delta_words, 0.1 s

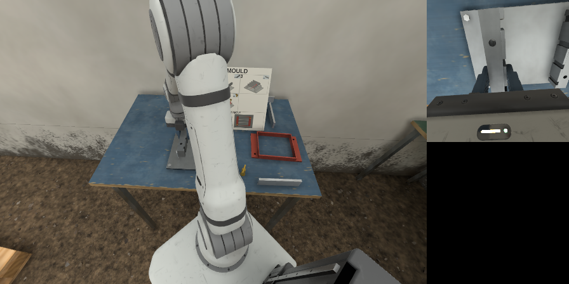R -125 565 511, 0 100 -1, 100 0 -4, 29. Base. Head -40 50. Camera 670, 0 76 65, 100 0 0

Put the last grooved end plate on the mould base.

R left 5 up 4 near 1 tipaway 0 close 28 B500500500 E501500
